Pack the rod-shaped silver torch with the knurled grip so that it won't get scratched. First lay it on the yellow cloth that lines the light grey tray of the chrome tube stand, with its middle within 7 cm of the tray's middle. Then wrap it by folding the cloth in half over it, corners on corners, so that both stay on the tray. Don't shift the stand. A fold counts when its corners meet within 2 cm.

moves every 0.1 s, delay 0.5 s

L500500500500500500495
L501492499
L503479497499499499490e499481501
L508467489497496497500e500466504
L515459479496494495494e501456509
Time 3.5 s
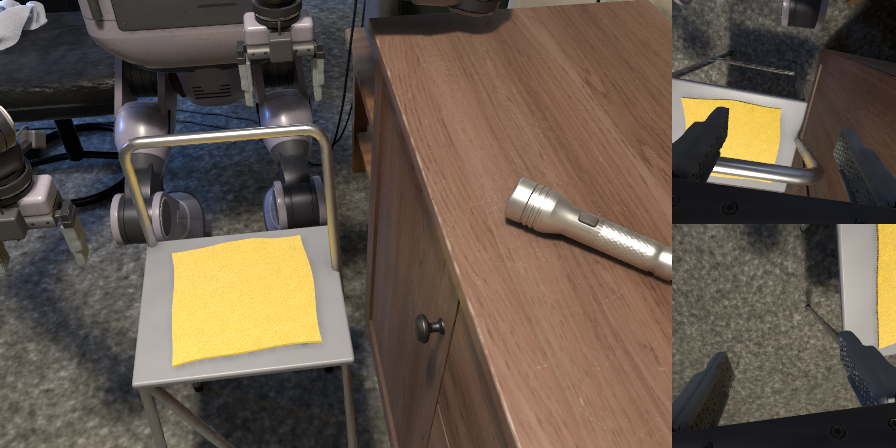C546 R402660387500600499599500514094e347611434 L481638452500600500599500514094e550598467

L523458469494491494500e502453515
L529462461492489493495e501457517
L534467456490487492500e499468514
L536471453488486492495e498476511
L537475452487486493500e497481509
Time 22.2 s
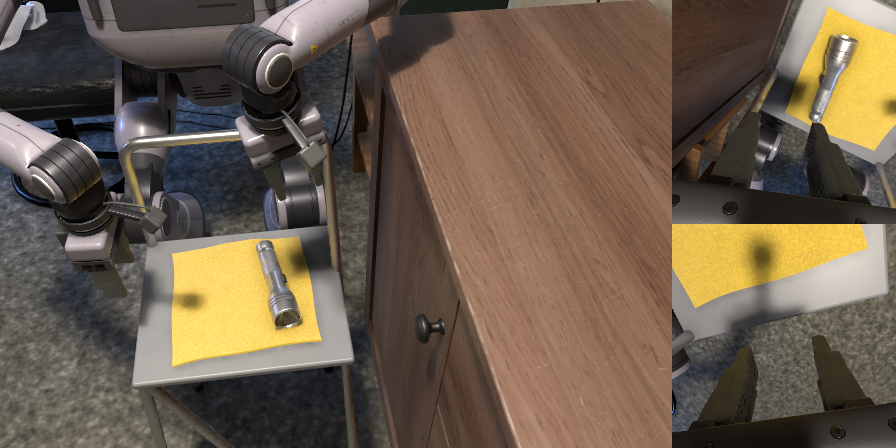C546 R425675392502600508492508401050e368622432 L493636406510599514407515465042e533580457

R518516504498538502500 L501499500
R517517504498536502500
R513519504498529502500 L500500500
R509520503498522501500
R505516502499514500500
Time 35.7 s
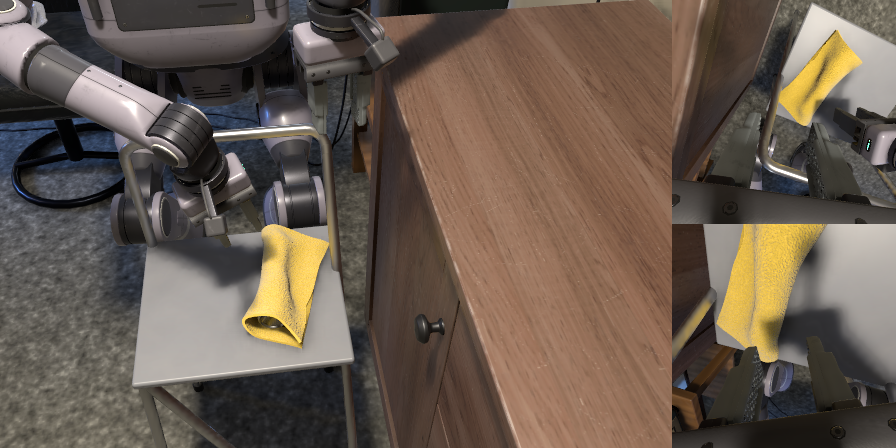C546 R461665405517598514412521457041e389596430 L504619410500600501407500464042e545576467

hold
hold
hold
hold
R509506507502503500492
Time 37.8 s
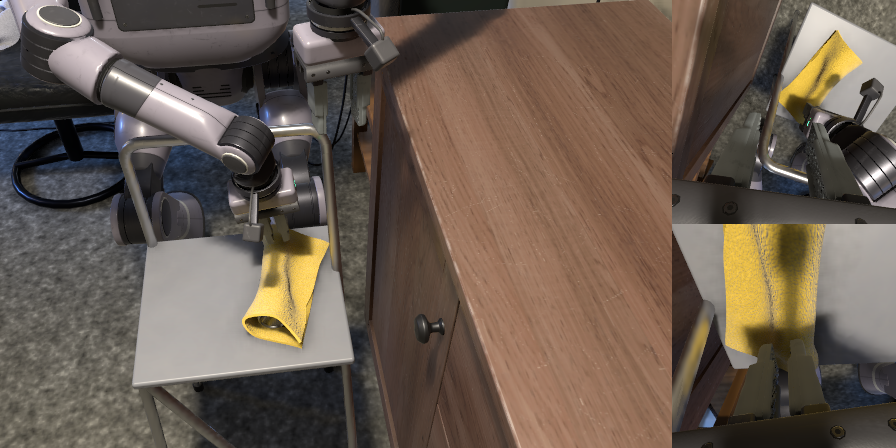C546 R478684420511598517402514484007e409609438 L504619410500600501407500464042e545576467

hold
hold
R500501500500499500500
hold
hold
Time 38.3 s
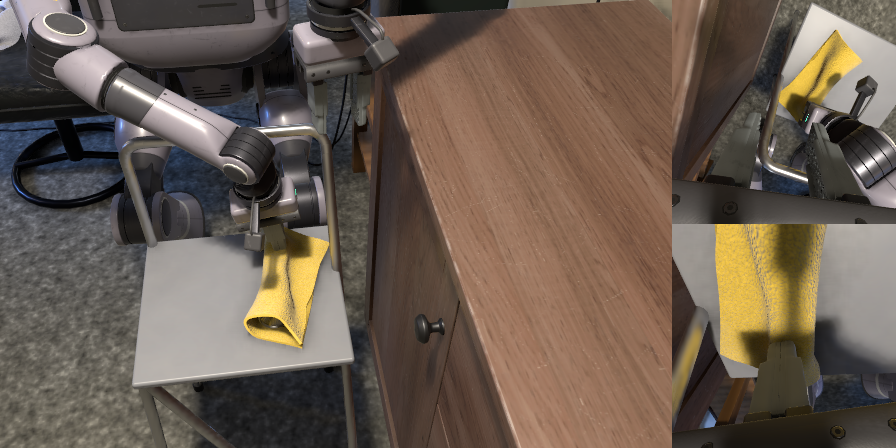C546 R478686420512598517402514484000e409610438 L503619410500600501407500464042e545576467

R500502500
hold
R498501500
R496501501
R494502501
R494502501
R494502501
R495502502
R495501502
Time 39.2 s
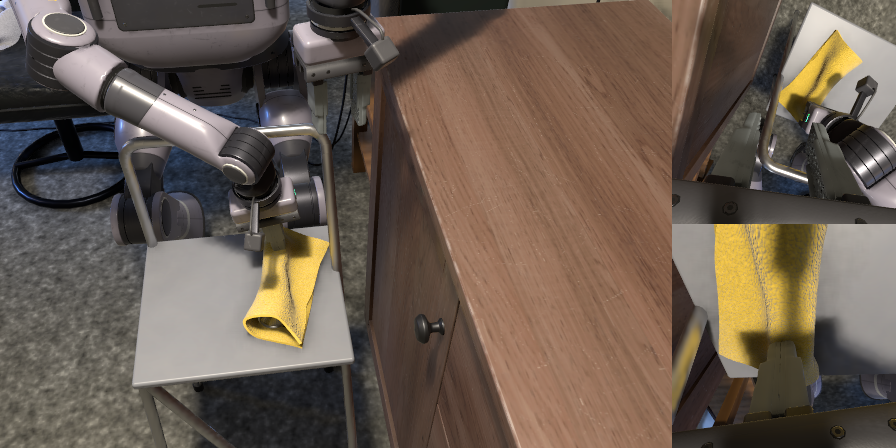C546 R477686420511598517402514483000e408609437 L503619410500600501407500464042e545576467

R494501501
R494502501
R494502501
hold
hold
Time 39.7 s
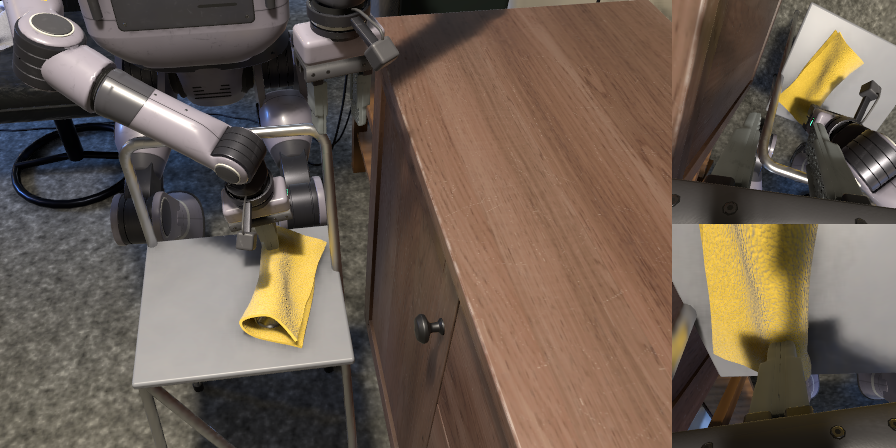C546 R474687421512598517402514483000e404609435 L503619410500600501407500464042e545576467

R500501501
hold
hold
R498502501
R496502502
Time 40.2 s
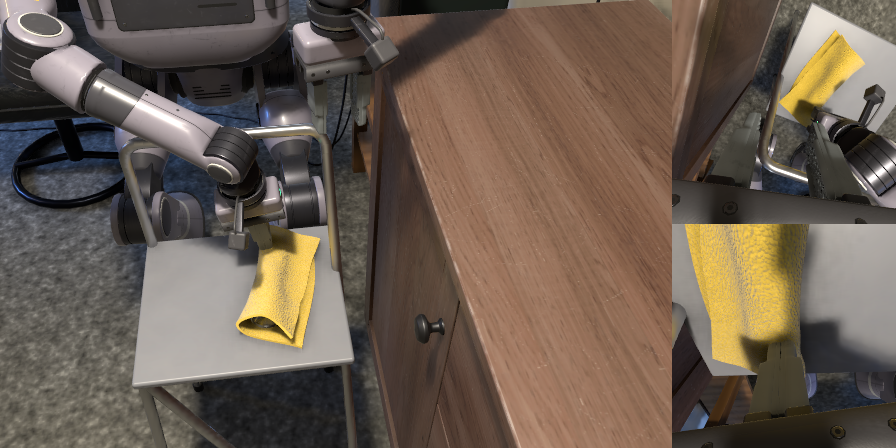C546 R472687421512598517402514484000e402608434 L503619410500600501407500464042e545576467

R495502502
R495502502
R495502502
R496502502
hold
R499502500
hold
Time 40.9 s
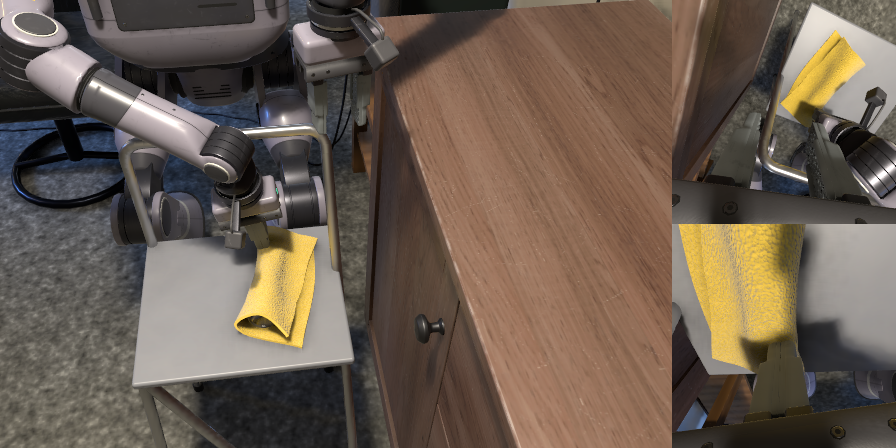C546 R470687421512598517402515483000e400607433 L503619410500600501407500464042e545576467

hold
R500488500
R500476496500501500500
R499475480497504497500
R498483462495508493500
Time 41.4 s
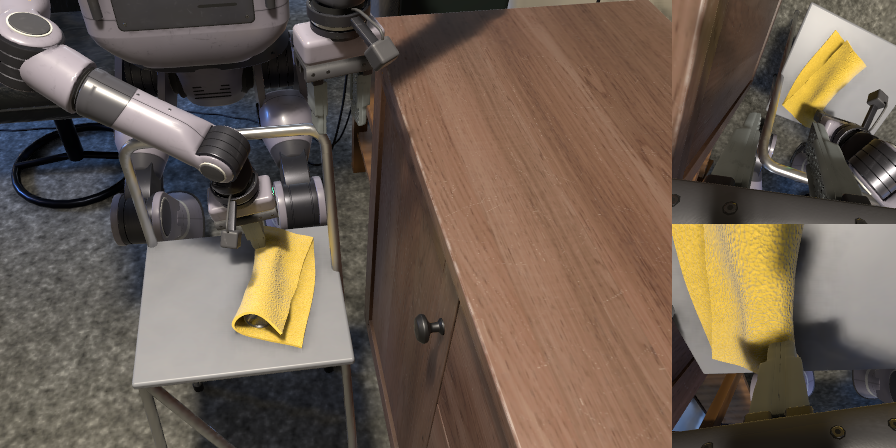C546 R469687422512598517402514483000e399607433 L503619410500600501407500464042e545576467

R498491451493511491500
R498497448493511491500
R498503449493511491500
R499508454493510491500
R502515471495506494500
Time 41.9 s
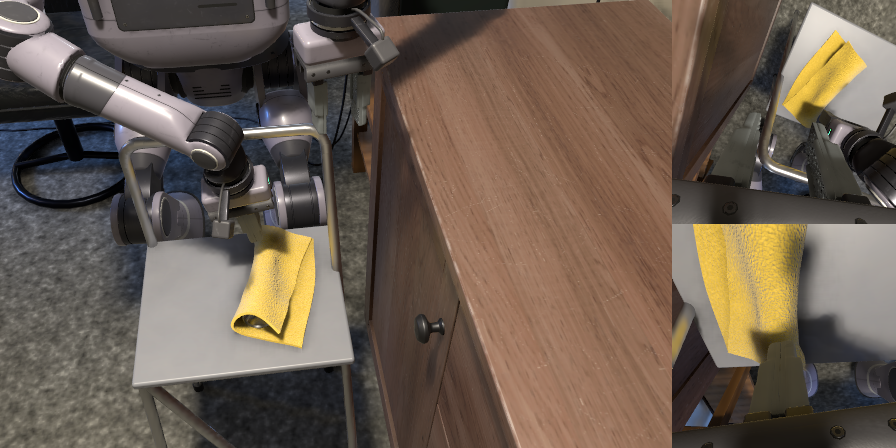C546 R469678414517598513402519489000e395602431 L504619410500600501407500464042e545576467

R504520488
R504514498499501500500
R502505500
hold
hold
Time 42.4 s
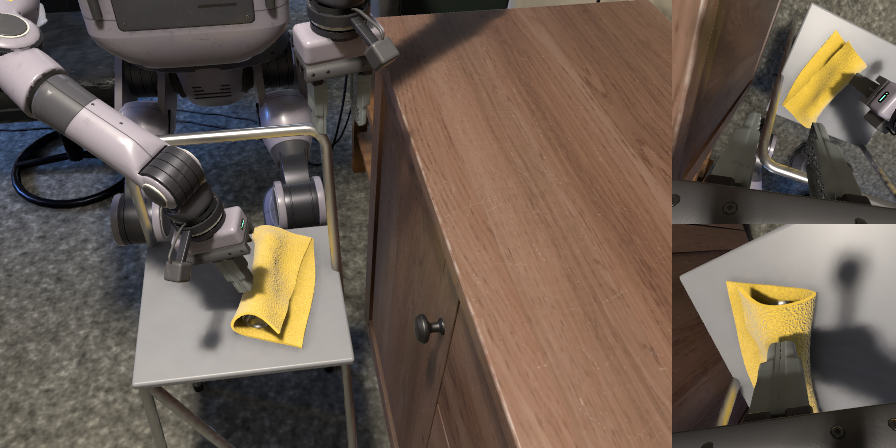C546 R468680390533595497406533503000e394608431 L503619410500600501407500464042e545576467

hold
hold
hold
R500500500500499499500
R500501500
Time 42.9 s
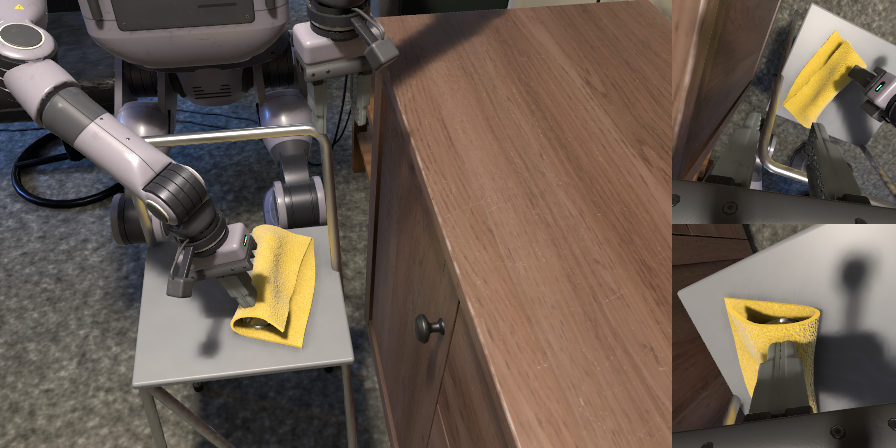C546 R469684389533594496406533503000e396611432 L503619410500600501407500464042e545576467

hold
R503501500499499500500
R505500500499497500500
R506500500499496500500
R506500500499496500500
R507500500498496500500
R507499499498495500500
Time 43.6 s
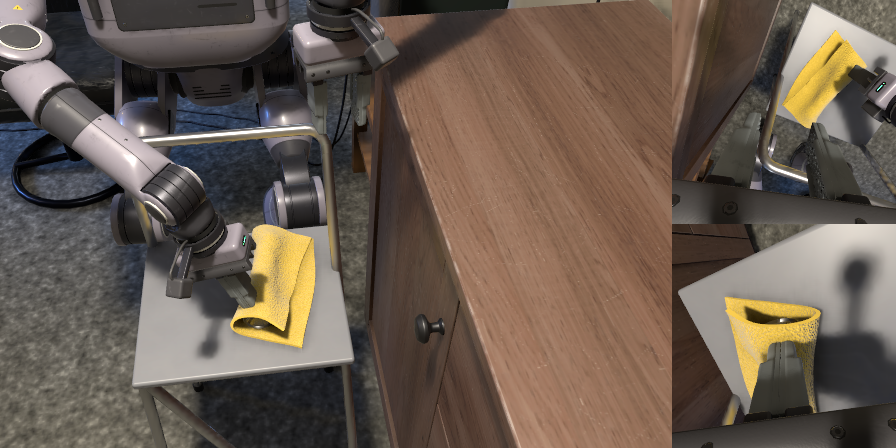C546 R469684389534594496406534502000e396611432 L503619410500600501407500464042e545576467

R506500499498495501500
R506500499499496501500
R505500500499497500500
hold
hold
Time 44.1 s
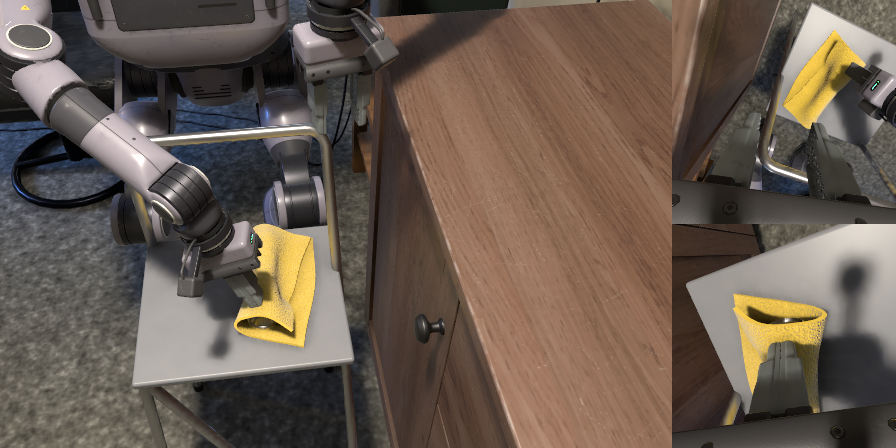C546 R473683389534594496406534494000e400612434 L503619410500600501407500464042e545576467

hold
R501500499
R503500498499500499500
R505501497499500498500
R505500496499500498500
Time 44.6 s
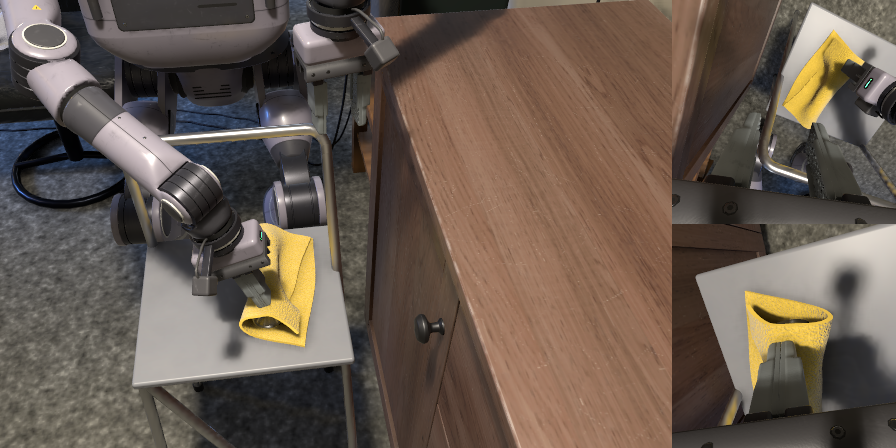C546 R475683389534594496406533488000e403612435 L503619410500600501407500464042e545576467

R505500497499501498500
R505500497499500498500
hold
hold
hold
hold
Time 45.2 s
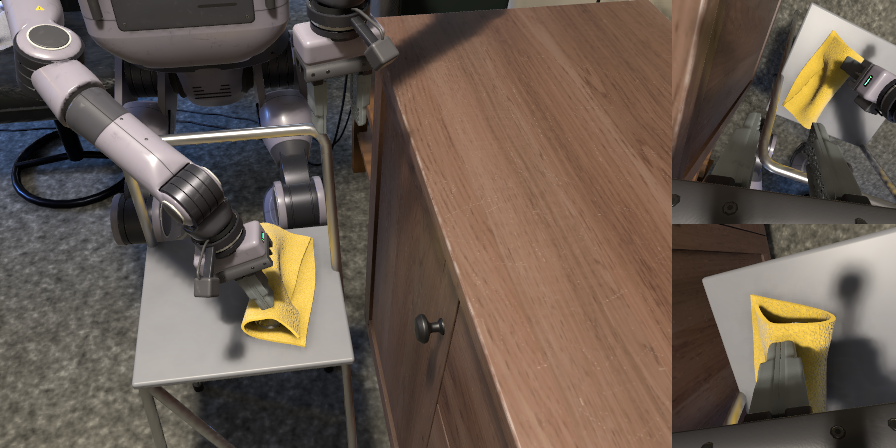C546 R477683388536593495407535488000e404613436 L503619410500600501407500464042e545576467

R499491500
R496480501500500500508
R489470502500500502500
R482467504501500504521
R472470506502500507500
R462476508503500511521
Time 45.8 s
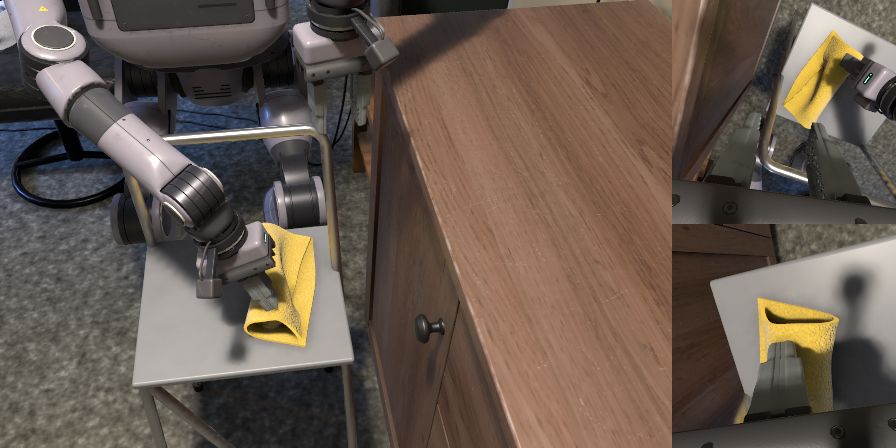C546 R478682387537593495408536488000e404613436 L503619410500600501407500464042e545576467

R457481509503500513500
R457483509504499513512
R461485508504499512500
R467487506503500510500
R481493504502500506500
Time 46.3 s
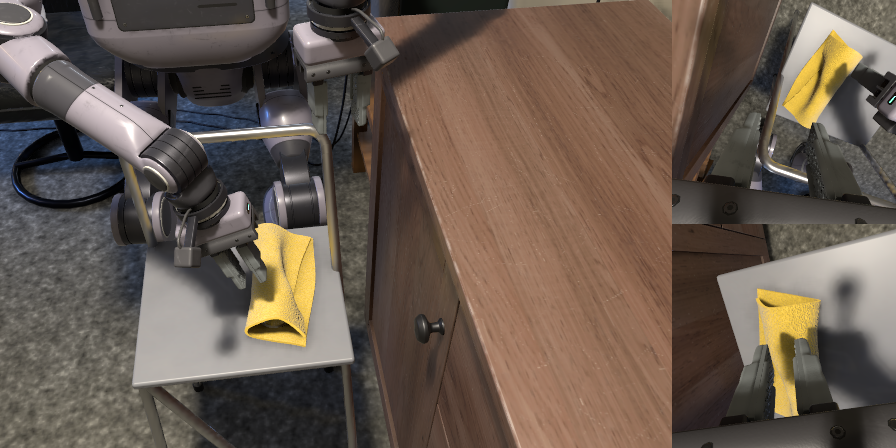C546 R468668389530595496405529489035e391599430 L504619410500600501407500464042e545576467

hold
R500500501
hold
hold
hold
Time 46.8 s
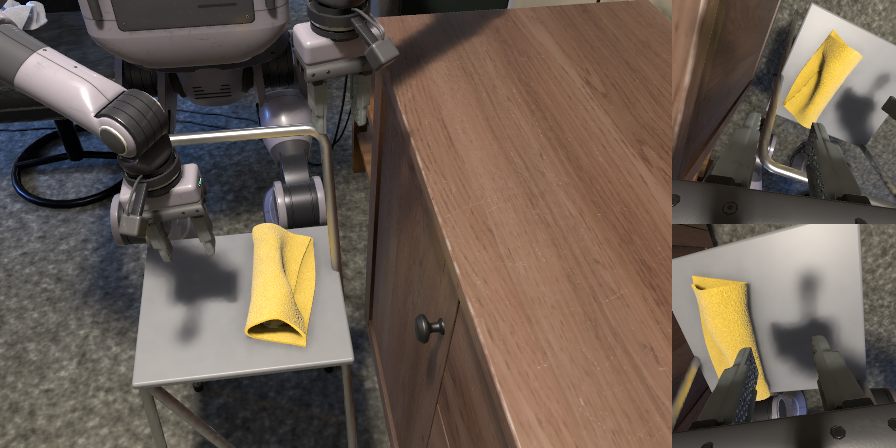C546 R448659393510599500401510490050e382590429 L504619410500600501407500464042e545576467

hold
hold
hold
hold
hold
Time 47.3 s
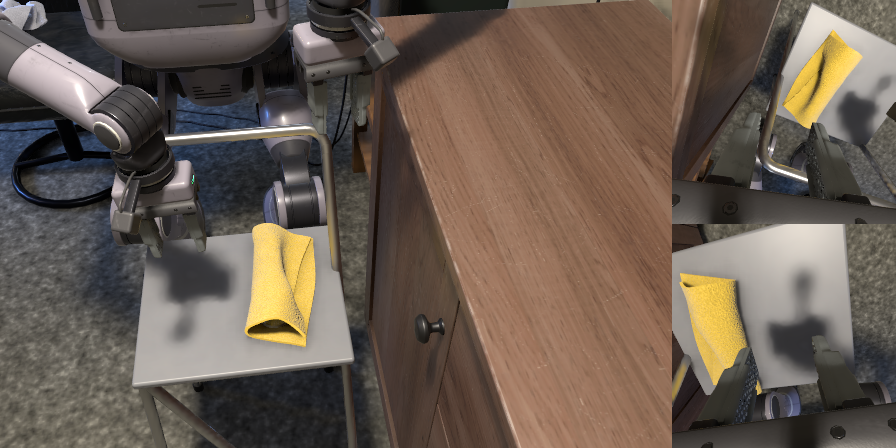C546 R447659393509600501401509489050e382590429 L503619410500600501407500464042e545576467

hold
hold
hold
hold
hold
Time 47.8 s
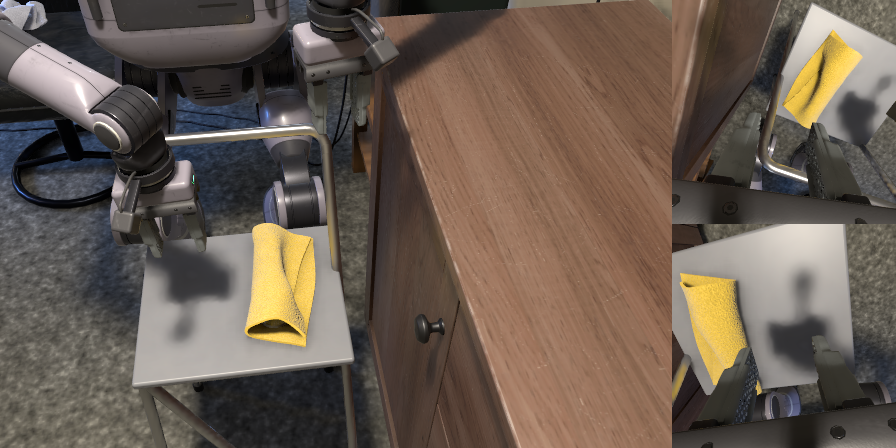C546 R447659393509600501401509489050e382590429 L503619410500600501407500465042e545576467

done
